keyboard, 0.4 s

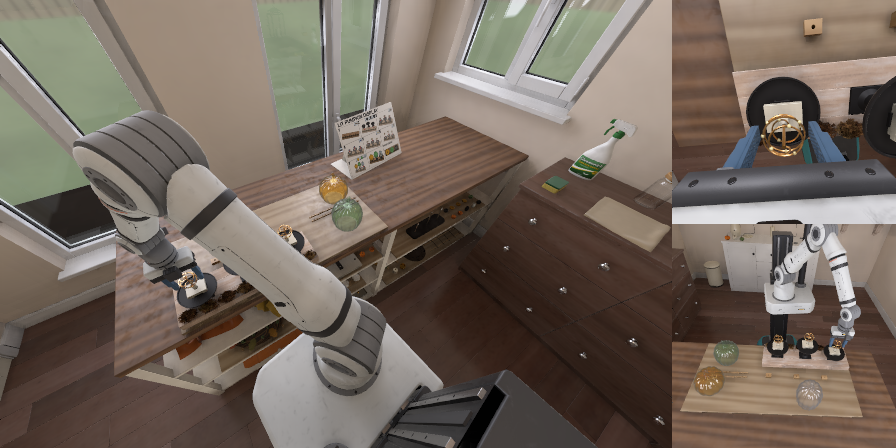R -458 645 328, 0 100 0, 85 0 52, 61. Base. Head -40 49. Camera 791, 0 76 66, 100 0 0

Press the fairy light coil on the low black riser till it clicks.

> r30
